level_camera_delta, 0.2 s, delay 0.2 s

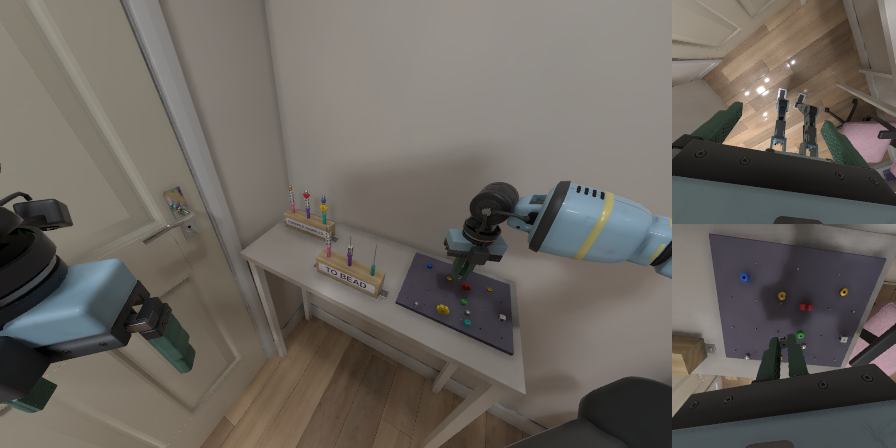R 316 441 385, 0 100 0, 98 0 -18, 11. L -211 241 85, 0 100 0, 97 0 26, 110. Base. Camera 1339, 0 60 80, 100 0 0

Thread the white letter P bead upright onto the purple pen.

R416460519500511500496 L500501500500500500500
